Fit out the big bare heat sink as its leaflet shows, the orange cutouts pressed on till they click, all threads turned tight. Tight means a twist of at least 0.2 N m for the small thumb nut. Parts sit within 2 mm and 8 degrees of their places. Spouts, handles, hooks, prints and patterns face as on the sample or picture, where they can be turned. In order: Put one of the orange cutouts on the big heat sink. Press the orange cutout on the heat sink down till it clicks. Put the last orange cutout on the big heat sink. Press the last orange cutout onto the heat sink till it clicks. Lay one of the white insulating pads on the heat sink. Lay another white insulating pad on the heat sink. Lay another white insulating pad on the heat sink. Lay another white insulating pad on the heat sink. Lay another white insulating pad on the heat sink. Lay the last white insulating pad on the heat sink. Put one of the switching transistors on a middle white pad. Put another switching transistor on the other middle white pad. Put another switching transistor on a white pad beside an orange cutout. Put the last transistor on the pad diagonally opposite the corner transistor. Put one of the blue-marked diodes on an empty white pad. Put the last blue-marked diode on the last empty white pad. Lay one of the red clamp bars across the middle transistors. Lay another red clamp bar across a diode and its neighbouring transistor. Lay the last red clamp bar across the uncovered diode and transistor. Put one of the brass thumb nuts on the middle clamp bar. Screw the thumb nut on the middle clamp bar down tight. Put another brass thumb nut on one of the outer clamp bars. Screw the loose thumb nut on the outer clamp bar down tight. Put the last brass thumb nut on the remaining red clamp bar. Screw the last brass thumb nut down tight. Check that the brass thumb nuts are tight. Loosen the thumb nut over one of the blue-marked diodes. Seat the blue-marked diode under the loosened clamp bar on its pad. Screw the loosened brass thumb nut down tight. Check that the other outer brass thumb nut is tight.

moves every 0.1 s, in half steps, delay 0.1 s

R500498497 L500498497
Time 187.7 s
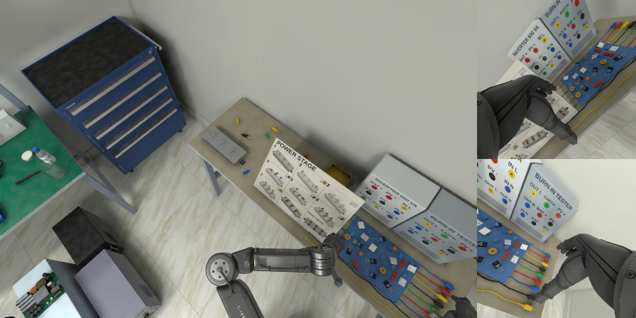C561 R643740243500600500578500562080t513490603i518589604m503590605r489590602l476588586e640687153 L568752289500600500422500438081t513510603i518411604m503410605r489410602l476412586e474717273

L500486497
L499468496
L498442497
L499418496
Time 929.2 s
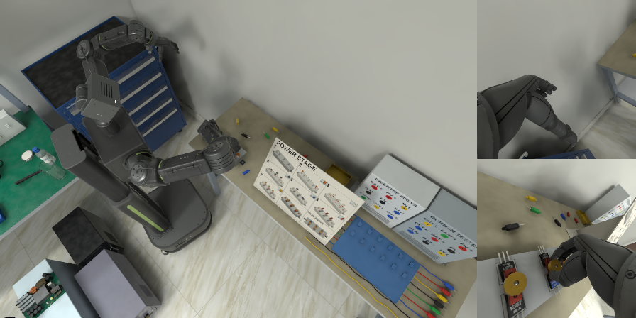C561 R475785421500600500599500488016t508527603i519554605m503557605r489551602l477553592e471701364 L401724524500600499417500444081t513510603i518411604m503410605r489410602l476412586e311707516

R502498494499554502500e475460564
R502498494499556502500t513528487m500490496e471462565
R502498492499550502500t508518494i499490497m500494498e470464558
R500498494500536500500t501503500i500498500m500499500e476474545
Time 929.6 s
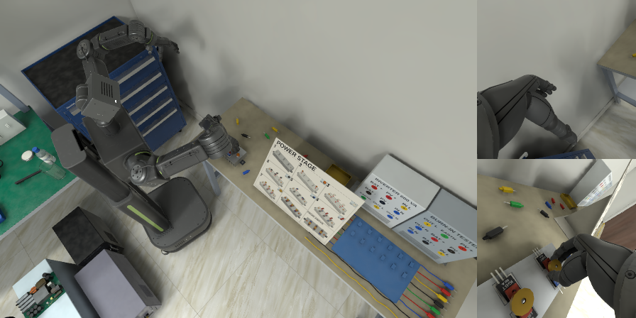C561 R476785421500600500589500455016t508526603i519554605m503557605r489551602l477553592e467694374 L401724524500600499417500444081t513510603i518411604m503410605r489410602l476412586e310707516

R500498494500520500500t500499500i500501500m500501500r500501500l500501500
Rt501499500i500501500m500502500r500502500l500502500
Rt501499499i500501499m500503500r500503500l500503500
Rt501498500i500502500m500503500r500503500l500503500
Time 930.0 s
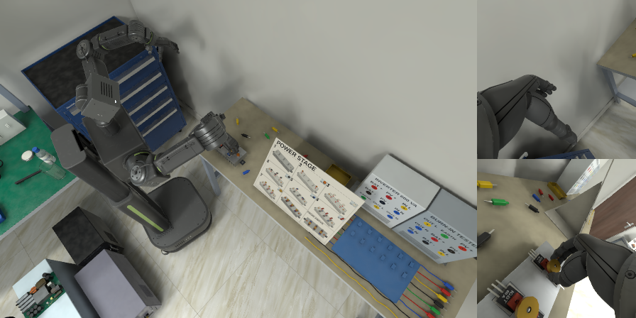C561 R476785421500600500581500441020t507524604i519556606m503557605r489552602l477554592e464691380 L401724524500600500417500444081t513510603i518411604m503410605r489410602l476412586e311707516

Rt502492500i500507500m500507500r500510500l500510500
Rt504491500i499506500m500505500
Rt504497501i499501500m500499500r500504500l500504500
Rt503498501i499501500m500499500r500503500l500502500
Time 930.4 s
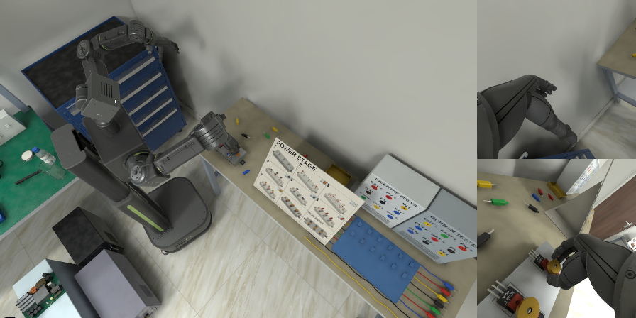C561 R476785421500600500581500441033t509517604i519562605m503564605r489561602l477563592e464691380 L401724524500600499417500444081t513510603i518411604m503410605r489410602l476412586e310707516

Ri499501500
hold
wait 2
R499500496500486500500t500501500r500499500e496494499
R499500496500468500500
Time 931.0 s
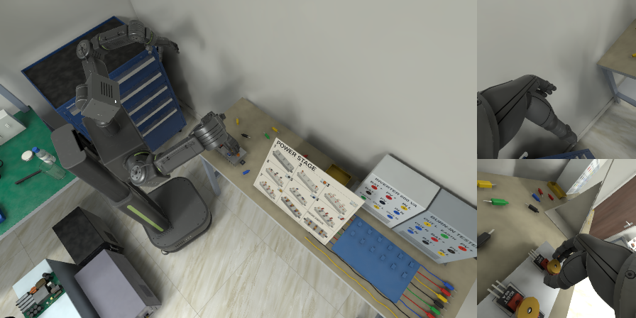C561 R476785421500600500581500441035t512515605i518563605m503563605r489564602l477565592e464691380 L401724524500600499417500444081t513510603i518411604m503410605r489410602l476412586e310707516

R499498496500436500500
R499498498500410500500e510492445
R497498497500392500500e527518404
R497500497500392500500t500504500i500497500m500497500r500497500l500499500e538544378
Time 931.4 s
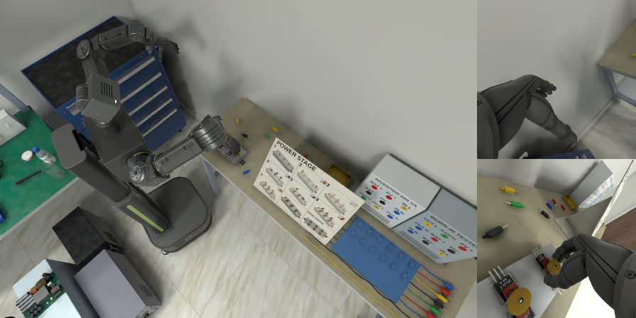C561 R476785420500600500595500468034t512516605i518563605m503563605r489563602l477565592e464688376 L401724524500600499417500444081t513510603i518411604m503410605r489410602l476412586e310707516

R497500495502420501500t500506500i500492500m500492500r500492500l500493500e532550393
R499500496502456501500t500506500i500489500m500489500l500490500e520538431
R501498498t500505500i500495500m500495500l500491499
R498498499500500500500t500505500i500499500m500496500r500496500
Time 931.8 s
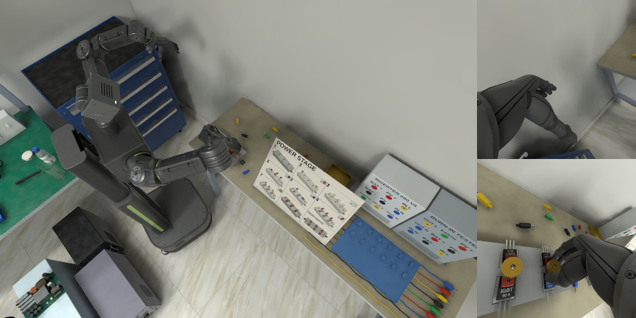C561 R476785420500600500598500518022t512521605i518556606m503556605r489556602l476559592e469695359 L401724523500600500417500444081t513510603i518411604m503410605r489410602l476412586e310707516

R498498499t501507498i500495499m500498499r500494500l501495500
R498500499500506500500t502520493i499487496m501494497r500494500
R500500500500524500500t503525490i499484495m501492497l500497500
R500498500500544500500m501492497
